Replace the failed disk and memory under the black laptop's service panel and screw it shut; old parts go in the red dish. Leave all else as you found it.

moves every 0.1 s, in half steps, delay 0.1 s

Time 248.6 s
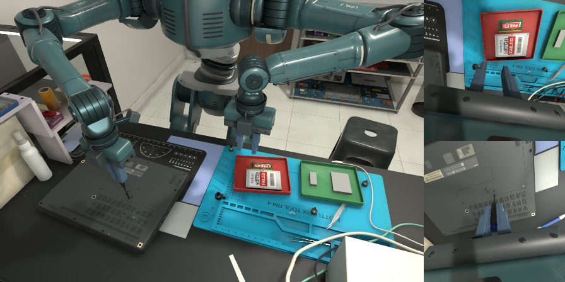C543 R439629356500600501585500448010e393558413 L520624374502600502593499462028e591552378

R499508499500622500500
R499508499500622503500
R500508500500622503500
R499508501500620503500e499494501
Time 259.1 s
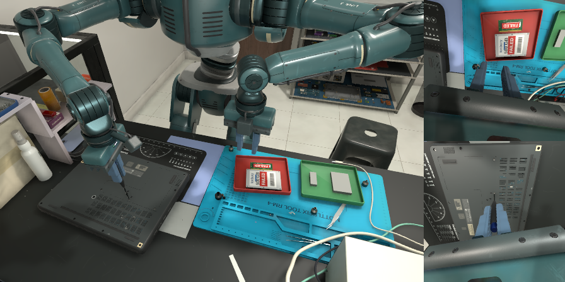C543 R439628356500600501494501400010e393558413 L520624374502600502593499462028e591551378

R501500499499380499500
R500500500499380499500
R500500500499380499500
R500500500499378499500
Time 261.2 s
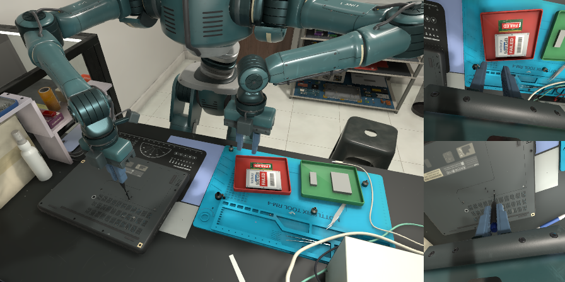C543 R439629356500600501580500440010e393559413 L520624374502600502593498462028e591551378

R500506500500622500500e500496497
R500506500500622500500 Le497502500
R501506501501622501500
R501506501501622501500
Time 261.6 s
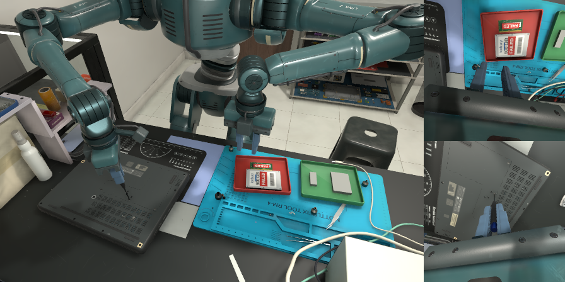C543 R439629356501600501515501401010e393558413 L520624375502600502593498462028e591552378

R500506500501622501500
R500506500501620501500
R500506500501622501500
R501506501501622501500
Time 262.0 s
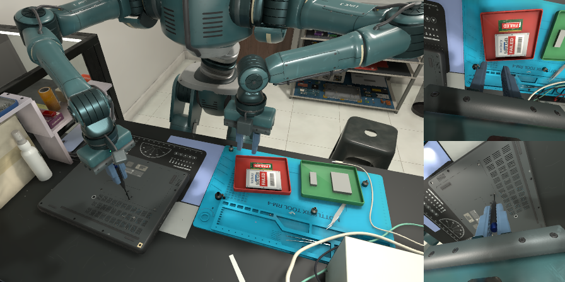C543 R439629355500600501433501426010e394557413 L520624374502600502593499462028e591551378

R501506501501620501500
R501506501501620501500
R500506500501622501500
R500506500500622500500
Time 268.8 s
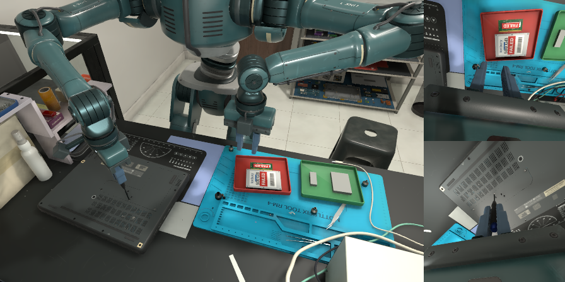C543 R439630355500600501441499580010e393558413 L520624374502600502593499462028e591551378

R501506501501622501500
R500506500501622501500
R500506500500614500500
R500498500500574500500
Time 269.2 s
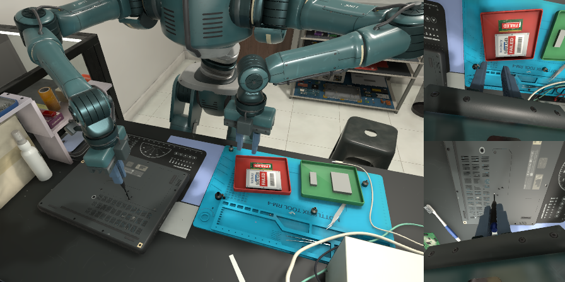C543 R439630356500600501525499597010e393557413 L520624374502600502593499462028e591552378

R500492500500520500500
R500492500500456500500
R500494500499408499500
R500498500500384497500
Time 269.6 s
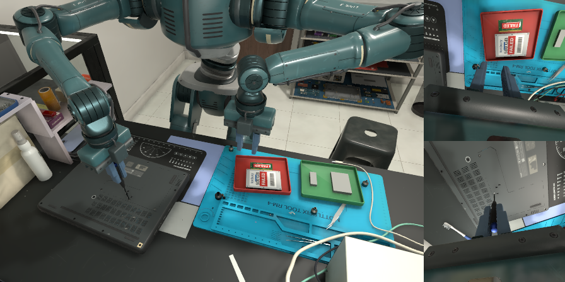C543 R439628356500600501533499594010e393557413 L520624374502600502593499462028e591552378

R500500500500380497500e500500500
R500502500499380499500
R500500500497380500500
R500500500499380499500
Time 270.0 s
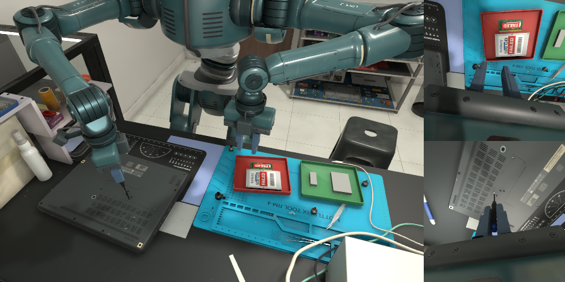C543 R439628356501600501449500586010e393557413 L520624374502600502593499462028e591551378

R500500500499380499500
R500500500499378499500
R500500500499380499500
R500500500499380499500
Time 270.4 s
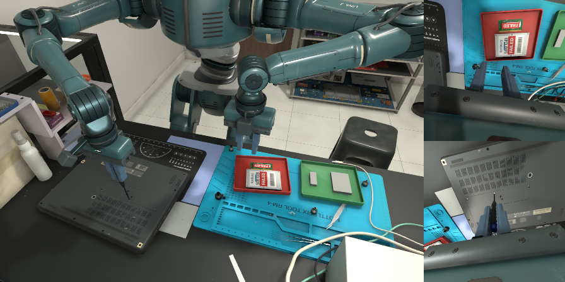C543 R439628356500600501401500514010e393558413 L520624374502600502593499462028e591551378

R500500500499380499500e500494500
R500500500499380499500
R501500499499380499500
R500500500499378499500
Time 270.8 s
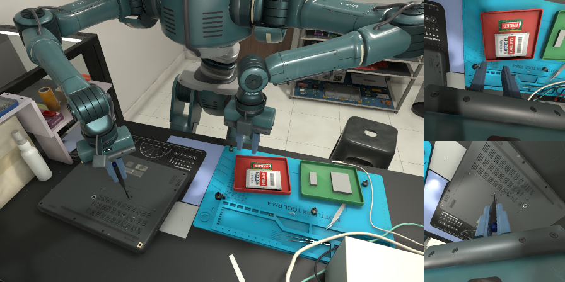C543 R439628356500600500426501433010e393558413 L520624374502600502593499462028e591551378

R500500500499378499500
R500500500499380499500
R500500500499380499500
R500500500500380500500
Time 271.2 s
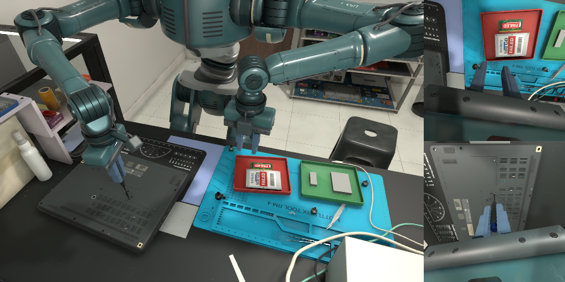C543 R439628356501600500495500400010e393559414 L520624374502600502593499462028e591551378

R500500500500378500500
R500500500499380499500
R500500500499380499500
R500500500499380499500
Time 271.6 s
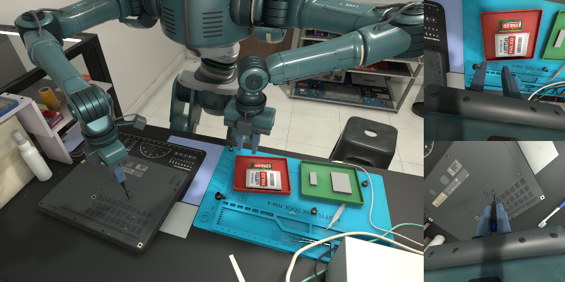C543 R439628356501600500581500441010e392560414 L520624374502600502593499462028e591551378

R500500500500380500500
R500500500500380500500
R500500500499388499500e500496500
R500500500499428499500
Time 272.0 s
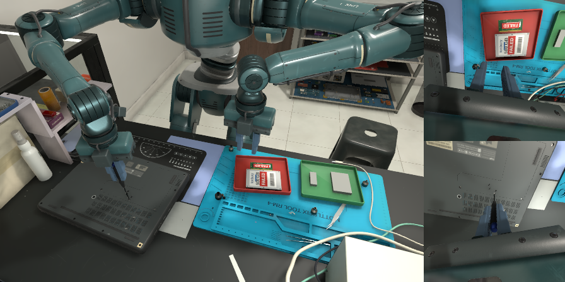C543 R439628356500600501599500515010e393560414 L520624374502600502593499462028e591551378

hold
hold
R500500500500500500500
hold
R500502500
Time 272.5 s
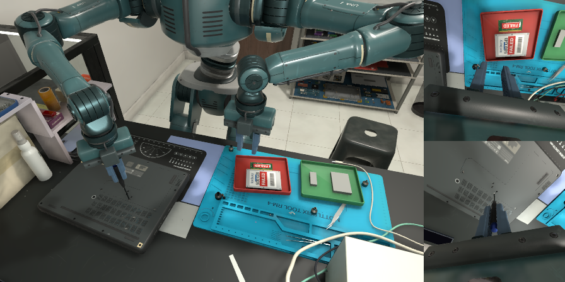C543 R439628356501600500589499545010e393559414 L520624374502600502593499462028e591551378

R500508500
R500514500500508500500
R500510500501548501500
R500508500501594501500
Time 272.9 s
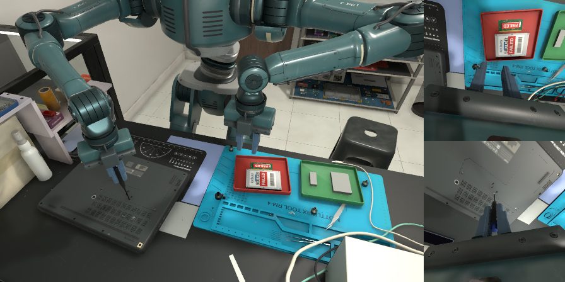C543 R439630356500600500595500532010e393560413 L520624374502600502593498462028e591551378

R500508500501618501500
R499508501501620499500
R499508501500620500500
R500508500501622501500e500496500
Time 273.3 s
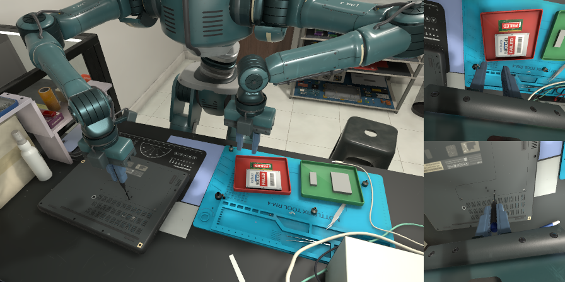C543 R439630356501600500586500450010e393561414 L520624374502600502593498462028e591551378

R500508500501624501500
R500508500501624501500
R500508500500622500500
R500508500500620500500
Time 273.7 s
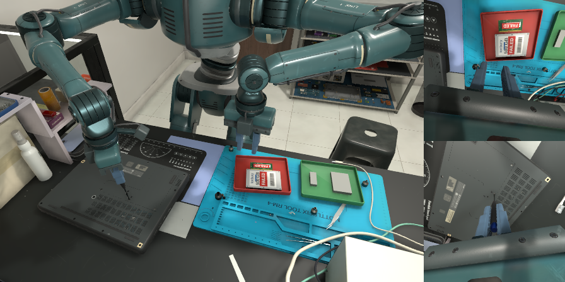C543 R439630356500600501526501403010e393560413 L520624374502600502593499462028e591551378

R500508500500622500500
R500508500500624500500
R500508500500624500500
R500508500501622501500
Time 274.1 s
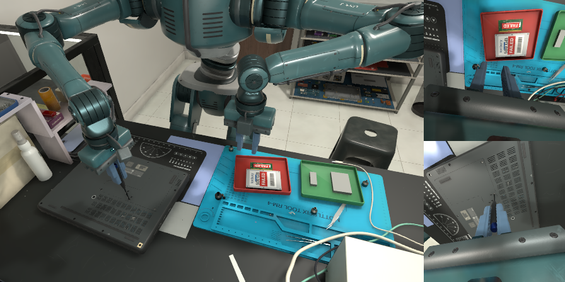C543 R439630356500600500433500426010e393560413 L520624374502600502593499462028e591551378

R500508500501620501500e503498497
R500508500500622500500e499498501
R500508500500622500500e497496503
R500508500501624501500
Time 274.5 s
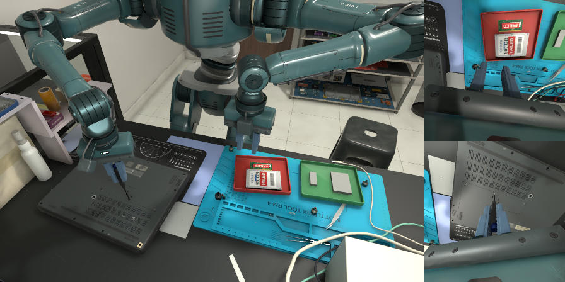C543 R439630356500600500400500493010e393559413 L520624374502600502593499462028e591551378

R500506500501622501500
R500506500501622501500
R500506500500622500500
R500506500501622501500
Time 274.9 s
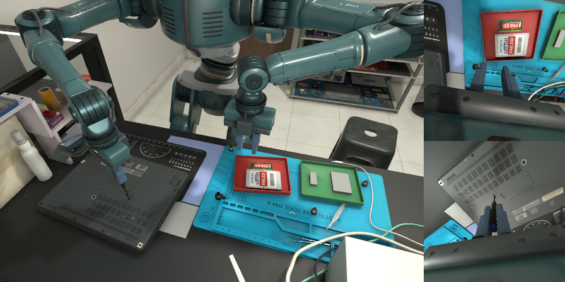C543 R439630356500600501441500580010e393559413 L520624374502600502593498462028e591551378

R500506500501622501500
R500506500501622501500
R500506500500622500500
R500506500500614500500
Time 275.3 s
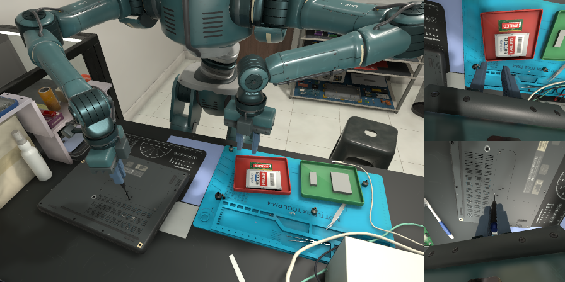C543 R439630356500600501514499599010e393558413 L520624374502600502593499462028e591551378

R500498500500572500500
R500492500500520500500
R500492500500458500500
R500496500499408499500
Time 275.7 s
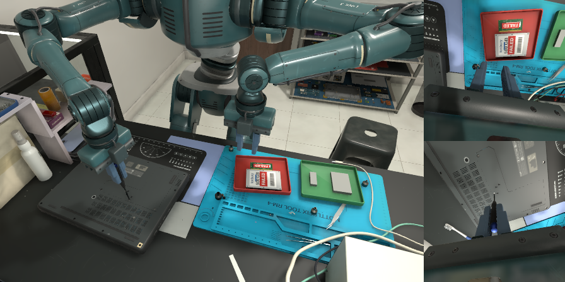C543 R439629356500600501541499591010e393558413 L520624374502600502593499462028e591551378

R500498500499384499500
R500500500499380499500
R500500500499380499500
R500500500499380499500e500494500
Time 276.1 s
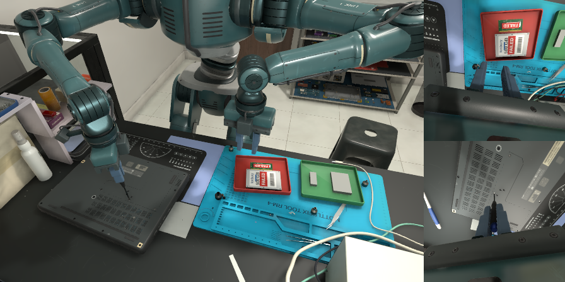C543 R439628356501600500458500591010e393559413 L520624374502600502593499462028e591551378

R500500500499378499500
R500500500499378499500
R500500500499380499500
R500500500499380499500
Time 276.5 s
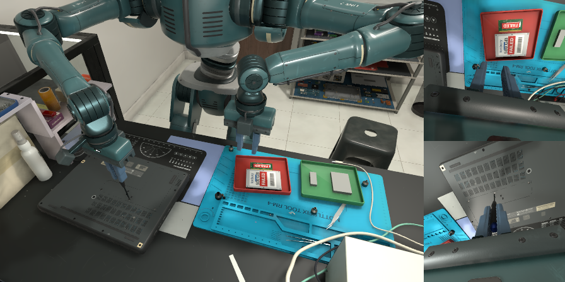C543 R439628356501600501406500535010e393558413 L520624374502600502593499462028e591551378

R500500500499380499500
R500500500499380499500
R500502500499378499500
R500502500499380499500
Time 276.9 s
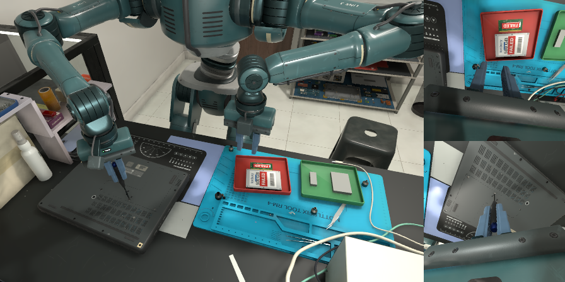C543 R439628356501600500420501440010e393559414 L520624374502600502593499462028e591551378

R500500500499380499500
R500498500499380499500
R500500500499380499500
R500500500499380499500
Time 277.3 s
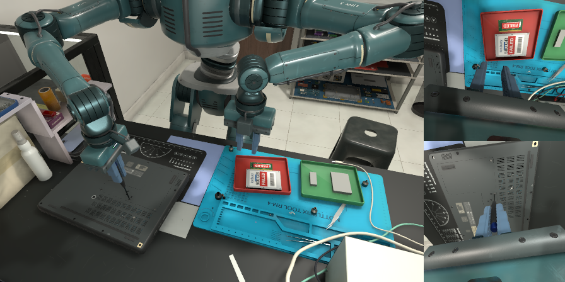C543 R439629356501600501496501400010e393560414 L520624374502600502593499462028e591551378

R500500500499380499500
R500500500499378499500
R500500500499378499500
R500500500499380499500e500494500
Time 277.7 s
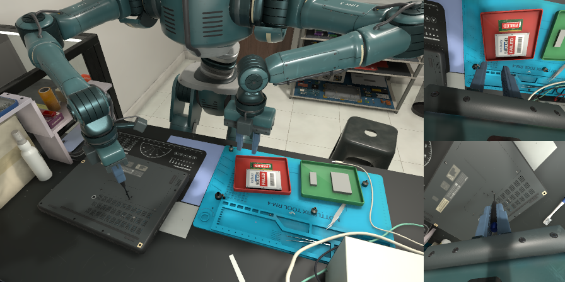C543 R439628356501600501575500434010e393560414 L520624374502600502593499462028e591551378

R500500500499380499500
R500500500499380499500
R500500500499380499500
R499500499499388499500
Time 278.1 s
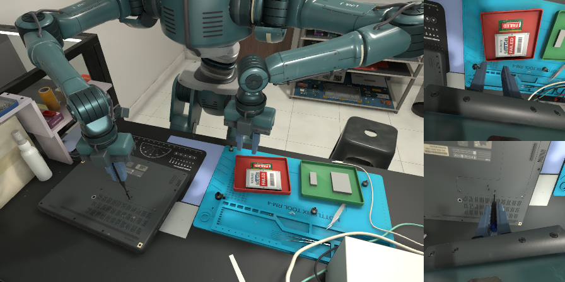C543 R439629356501600501599499516010e393560414 L520624374502600502593499462028e591551378

R499500499500428500500
R500500500
R500500500499496501500
hold
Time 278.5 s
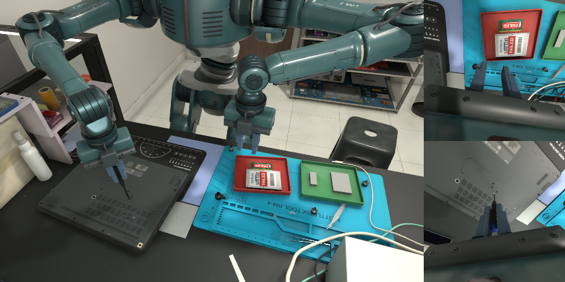C543 R439629356500600501589499546010e393560414 L520624374502600502593499462028e591551378

hold
R500508500
R500514500500508500500
R500512500500550500500
